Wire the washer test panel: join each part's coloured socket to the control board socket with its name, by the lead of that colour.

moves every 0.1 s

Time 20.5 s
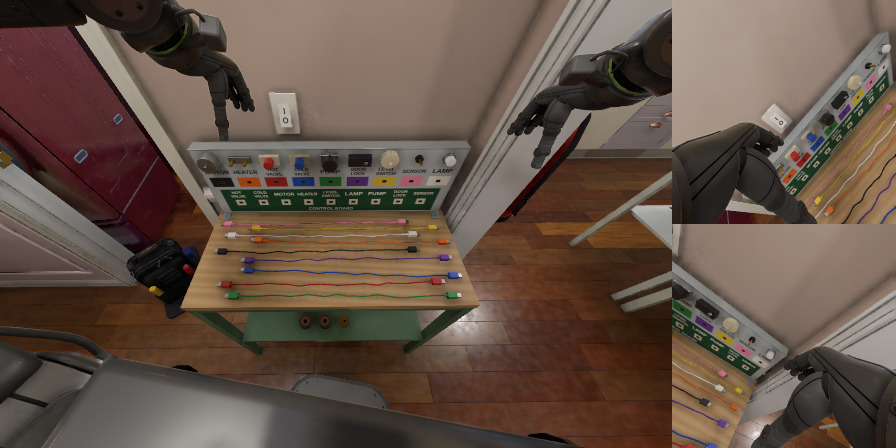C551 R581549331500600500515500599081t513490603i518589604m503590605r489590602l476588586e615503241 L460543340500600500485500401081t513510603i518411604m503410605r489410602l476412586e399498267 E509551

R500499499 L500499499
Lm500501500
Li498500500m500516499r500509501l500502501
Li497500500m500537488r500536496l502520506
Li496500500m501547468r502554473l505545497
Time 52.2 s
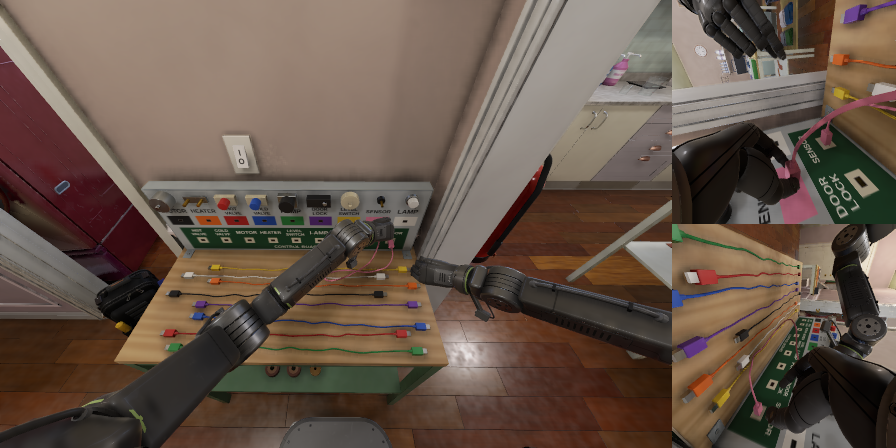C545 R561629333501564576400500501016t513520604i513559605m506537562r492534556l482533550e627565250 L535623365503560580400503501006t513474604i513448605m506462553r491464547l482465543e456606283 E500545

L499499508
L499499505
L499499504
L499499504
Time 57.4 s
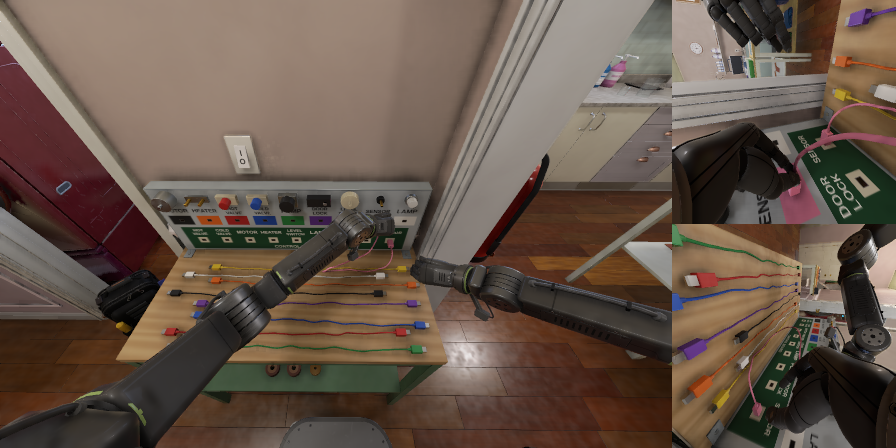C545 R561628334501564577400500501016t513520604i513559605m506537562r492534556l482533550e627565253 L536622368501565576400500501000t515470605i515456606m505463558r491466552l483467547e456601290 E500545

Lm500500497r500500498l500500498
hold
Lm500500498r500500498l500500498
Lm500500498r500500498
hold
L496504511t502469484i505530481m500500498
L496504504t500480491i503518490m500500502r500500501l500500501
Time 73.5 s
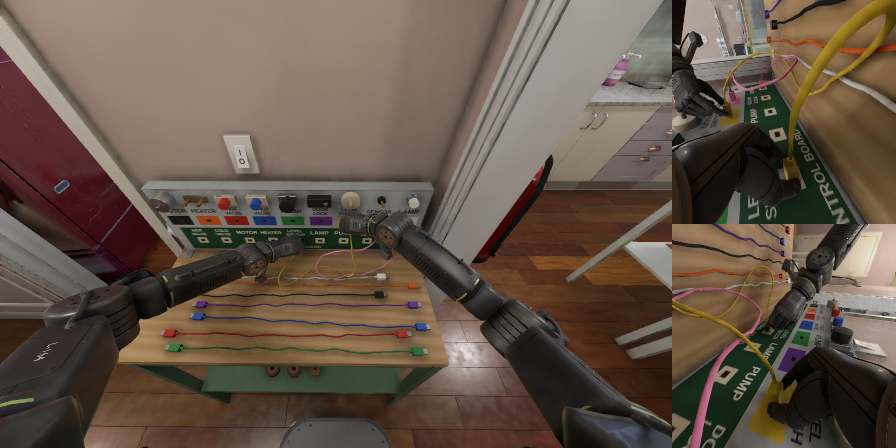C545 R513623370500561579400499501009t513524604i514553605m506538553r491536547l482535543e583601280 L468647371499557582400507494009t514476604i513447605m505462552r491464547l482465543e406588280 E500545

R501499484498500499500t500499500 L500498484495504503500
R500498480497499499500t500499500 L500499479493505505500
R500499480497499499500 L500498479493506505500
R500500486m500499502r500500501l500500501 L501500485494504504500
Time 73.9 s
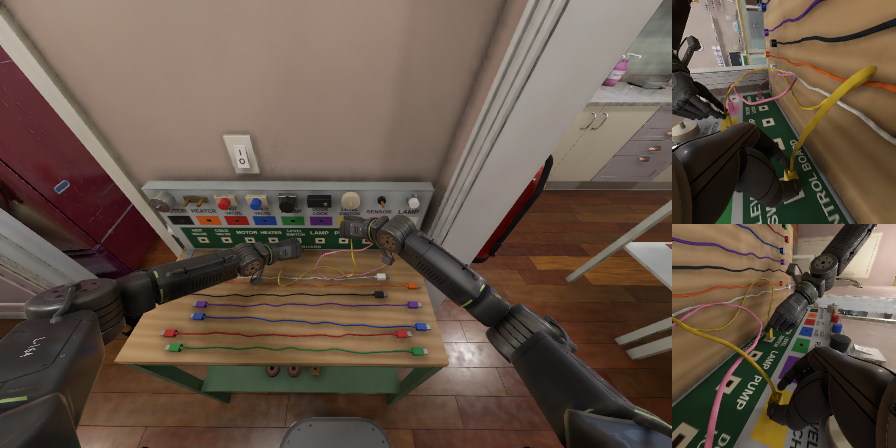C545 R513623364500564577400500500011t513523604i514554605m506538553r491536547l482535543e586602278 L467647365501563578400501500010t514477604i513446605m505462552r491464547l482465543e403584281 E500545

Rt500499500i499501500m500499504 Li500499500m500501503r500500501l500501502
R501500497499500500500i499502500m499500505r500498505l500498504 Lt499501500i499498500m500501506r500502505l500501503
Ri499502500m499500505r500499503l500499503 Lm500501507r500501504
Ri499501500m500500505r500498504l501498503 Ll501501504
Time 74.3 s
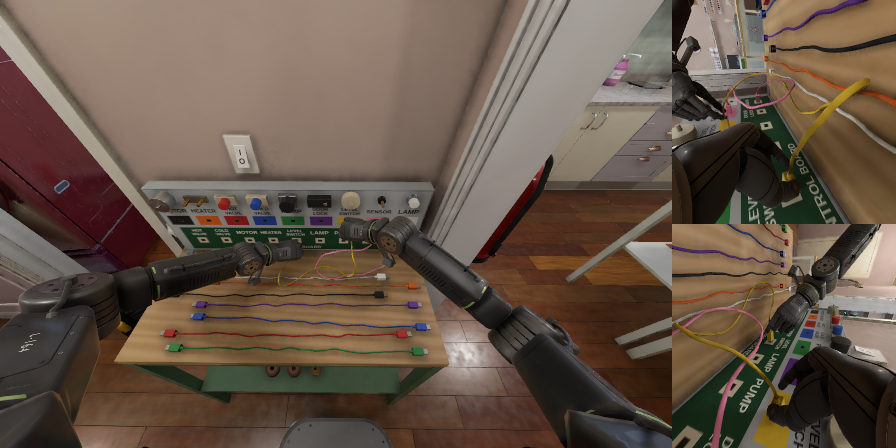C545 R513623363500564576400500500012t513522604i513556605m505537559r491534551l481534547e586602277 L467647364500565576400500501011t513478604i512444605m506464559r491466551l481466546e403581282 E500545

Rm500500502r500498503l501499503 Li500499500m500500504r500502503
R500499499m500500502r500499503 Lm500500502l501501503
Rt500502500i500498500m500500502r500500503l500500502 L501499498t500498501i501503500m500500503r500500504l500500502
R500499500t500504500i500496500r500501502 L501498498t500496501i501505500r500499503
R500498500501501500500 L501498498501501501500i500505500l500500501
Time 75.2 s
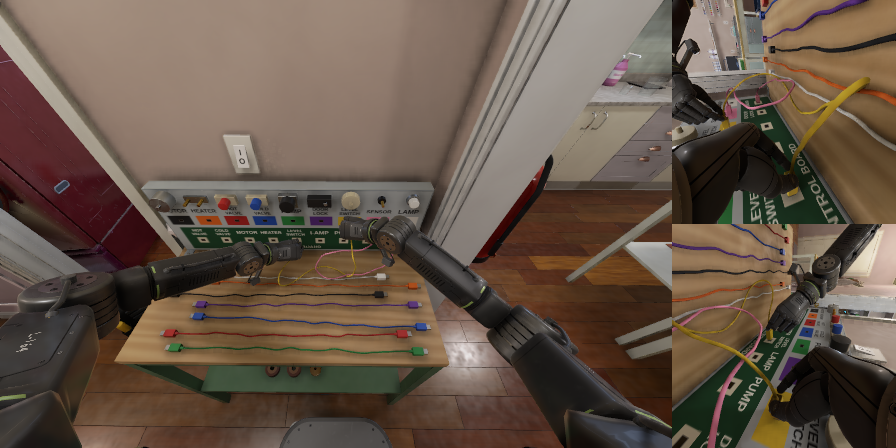C545 R513623364501564577400500501003t512528604i513550605m505537563r492534555l482533550e586602277 L468647364501564577400499501000t513470605i513452606m506464563r491466556l482467550e403580282 E500545

R500500501t500503500i500496500 L501499501t500494500i501506500
R501500502t500503500i500495500 L501499502t500492497i501508497m500500499
R501500505t500504500i501495500 L502500504t502478491i504521491m500500498r500500498l501500498
R501500508t500504500i501495499 L501500508t503466483i506532482m500500497
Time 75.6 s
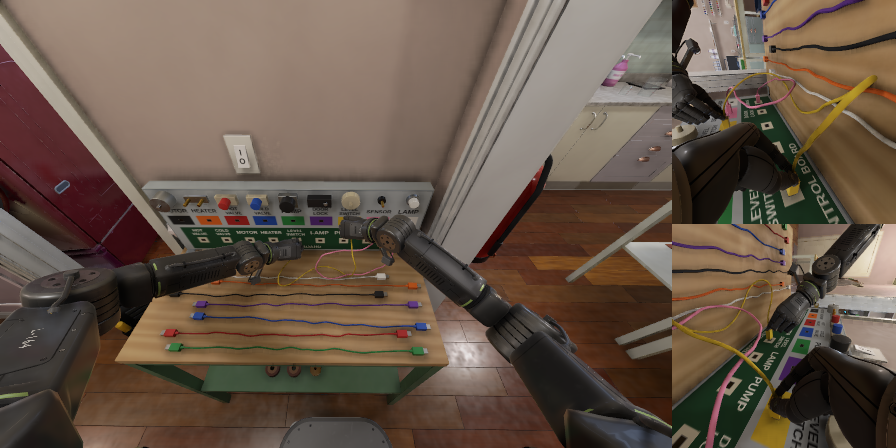C545 R513623365501564577400500501000t513530604i514546606m505537563r492534555l482533550e585602279 L468647365501564577400500501000t513469605i514456606m506464562r491466555l482467550e403579284 E500545

R501501511t501510496i502489495m500500499r500500499 L501501510t504463480i507533479m500500497r500500497
R501502514t502524490i505476488m500500497r500500497l501501498 L501501513m500500497l501500498e515478521
R501502516t503533482i506468480 L500502515m500500497r500500498e516478521
R502503518m500500497 L500502517r500500498l500500498
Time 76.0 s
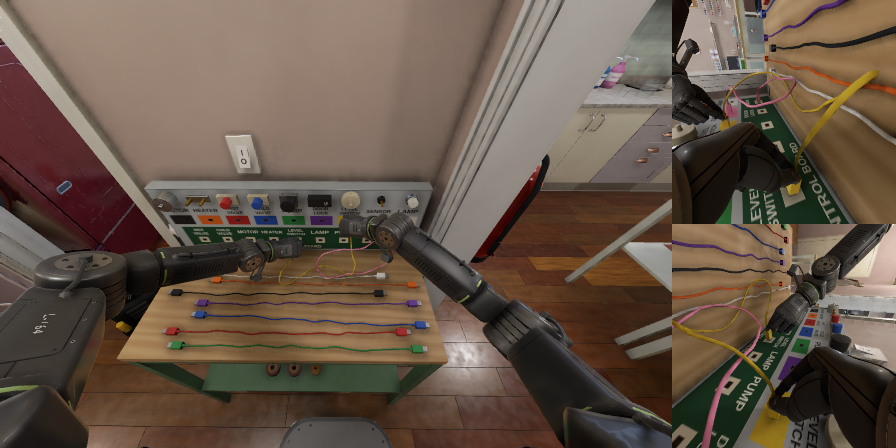C545 R513622368501564577400500501000t515531605i514545606m506537560r492534553l482533548e584601283 L468647368501564577400500502000t516468606i514455606m506464558r492466553l483467547e407574292 E500545

R502504518m500500497r500500498l500500498 L499502517m500500497r500500498l500500498
Ri506468480r500500498
Lm500500497r500500498l500500498
Rm500500497r500500498l500500498
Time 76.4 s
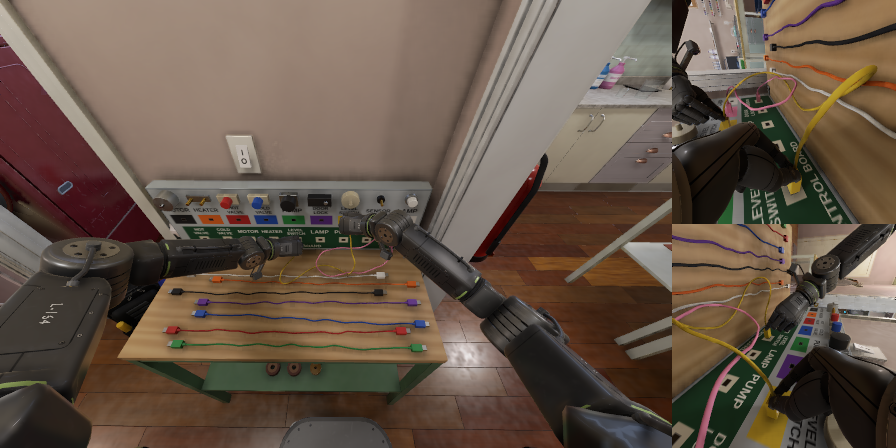C544 R512622370500564577400500501000t515531605i515545606m506537557r492534551l482533546e583601285 L468646370501565576400499502000t518467605i515454606m506463555r492467550l482467545e409571295 E500545

hold
Lm500499499r500499498l500499499
Ri506468480m500500498r500501498l500501498
L500504511
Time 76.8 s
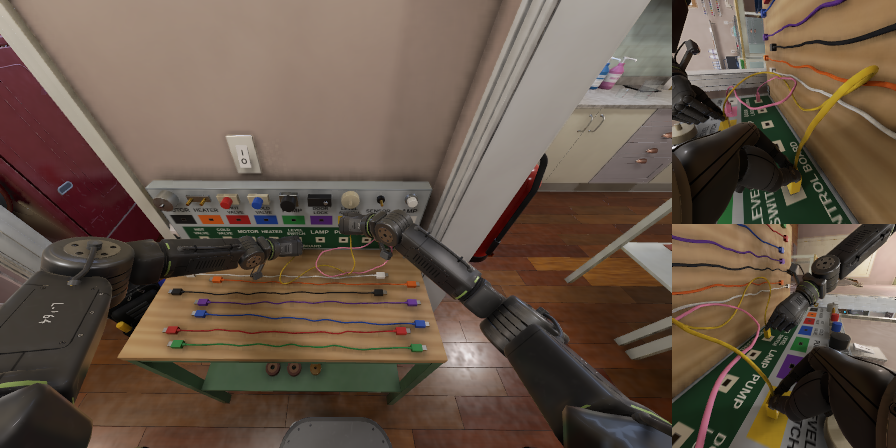C544 R512622370500564577400500501000t515531605i515545606m506537554r492534549l482534544e583601285 L468647370501565576400499502000t518467605i515454606m506463553r492466548l482466544e409571296 E500545

L501503504
L500502499
Ri506468480m500501499r500501499l500501499 L499502498
L498502499
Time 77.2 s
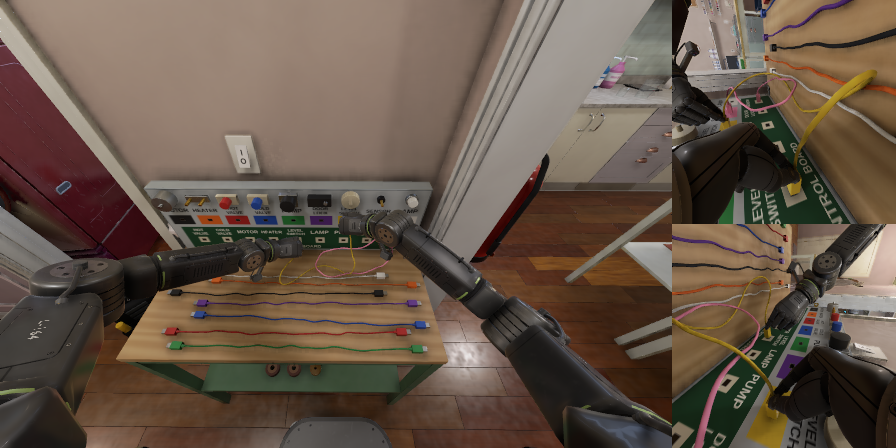C545 R512622369500564577400500501000t515530605i515544606m506538553r492535548l481535543e584600283 L468646368501564577400499501000t515467605i514454606m506463553r492466548l482466544e405577289 E500545

hold
L500502503
L500502507e504489508
L500503510
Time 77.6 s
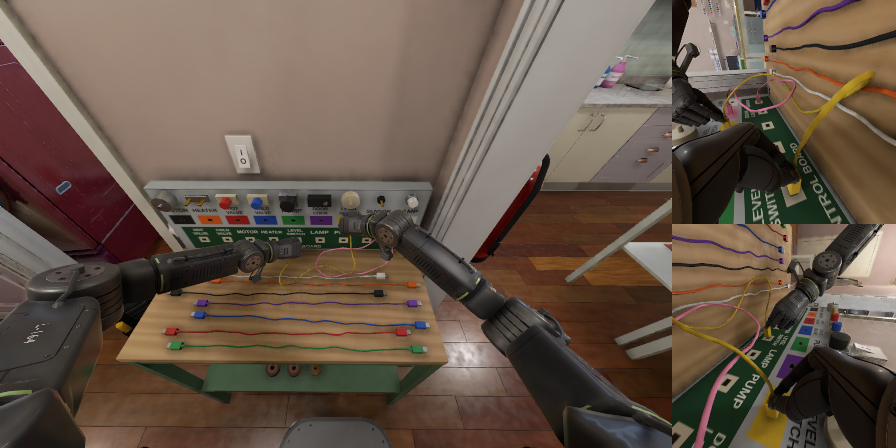C545 R512622369500564577400500501000t515531605i515544606m506538553r492535547l481535542e584601283 L468646367501564577400500501000t515467605i514454606m506463553r492466548l482466544e404579288 E500545

L500503513
L500503516
L500503518
L499503518
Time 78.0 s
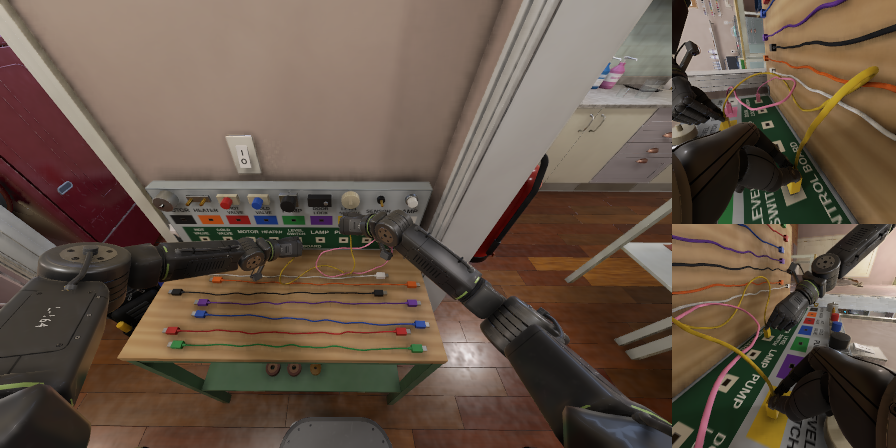C545 R512622370500564577400500501000t515531605i515544606m506538553r492535547l481535542e583601284 L468647369501564577400499502000t517467605i514454606m506463553r492466548l482466544e408573294 E500545

hold
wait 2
L499504516
hold
hold
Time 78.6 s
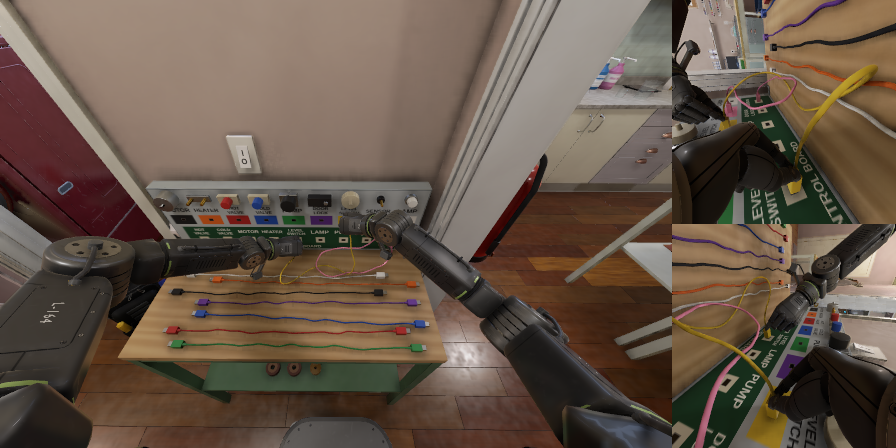C544 R512622371500564577400500501000t515531605i515544606m506538553r492535547l481535542e583601285 L468647370501565576400499502000t518467605i515454606m506463553r492466548l482466544e409571296 E500545

L500504508
L500504501
L500503498
L500502498
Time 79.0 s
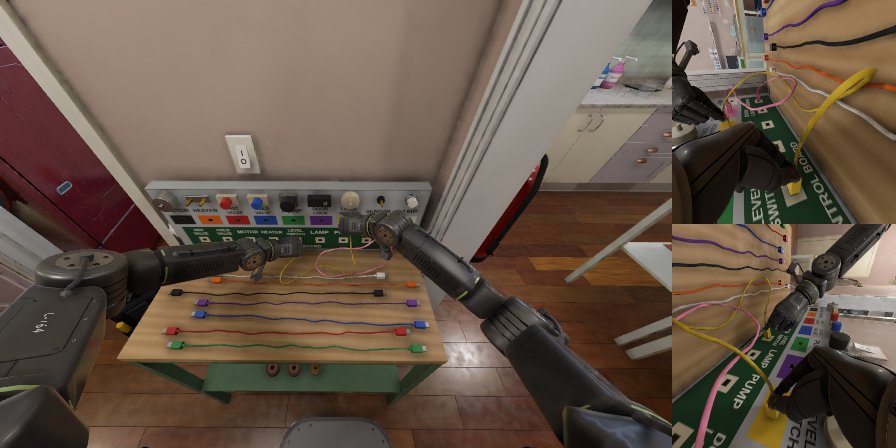C545 R512622369500564577400500501000t515531605i515544606m506538553r492535547l481535542e584601284 L468647368500564577400499501000t516467605i514454606m506463553r492466548l482466544e406576291 E500545

hold
hold
L501503505
L501504508
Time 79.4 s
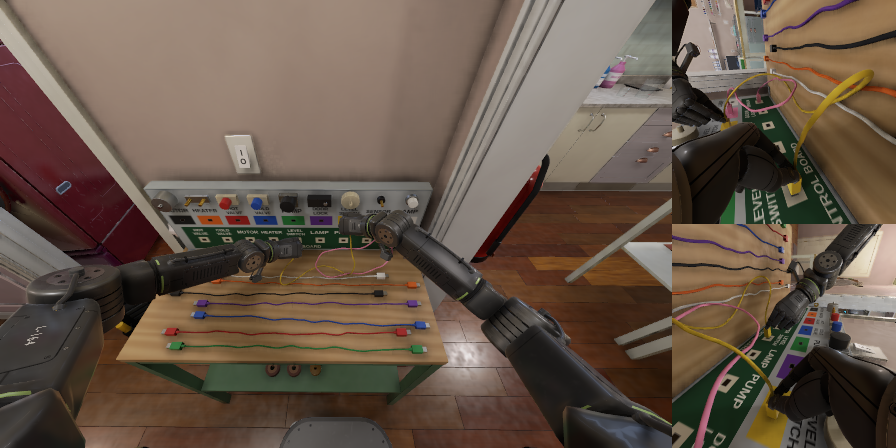C545 R512622369500564577400500501000t515530605i515544606m506538553r492535547l481535542e584601283 L468646367501564577400499501000t516467605i514454606m506463553r492466548l482466544e404579287 E500545

L500504511
L500503514
L500503517
L500503519
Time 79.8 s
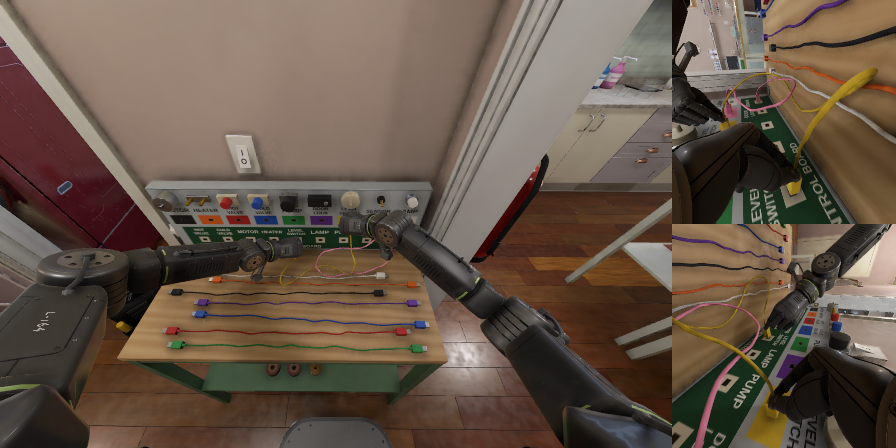C545 R512622370500564577400500501000t515531605i515544606m506538553r492535547l481535542e583601284 L468647369501564577400499502000t517467605i514454606m506463553r492466548l482466544e407574293 E500545

L499503518
hold
L499504517
hold
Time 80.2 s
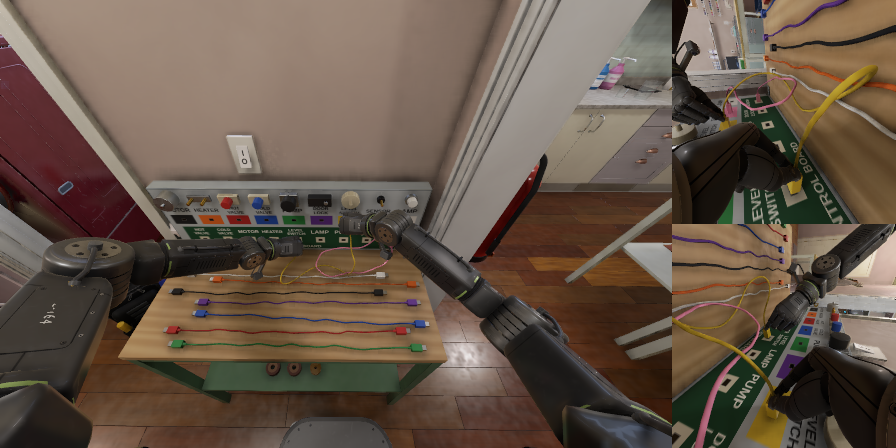C544 R513622371500564577400500501000t515531605i515544606m506538553r492535547l481535542e583601285 L468647370501565576400499502000t518466605i515454606m506463553r492466548l482466544e409571296 E500545

hold
L500504508
L499503501e484524479
L497503498
